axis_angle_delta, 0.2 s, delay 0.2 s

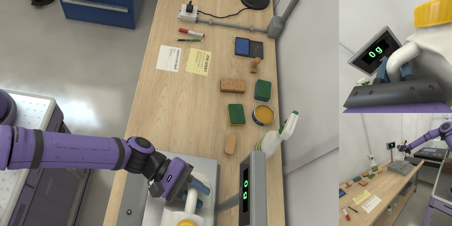R -5 -863 352, -40 -92 -1, -82 36 -44, 25. Camera -128 -756 993, 46 0 -89, 15 -99 7

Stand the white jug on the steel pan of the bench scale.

position: 1.0 0.1 -1.7; rotation: 0.47 0.88 0.08 4.1; gripper: 0.9
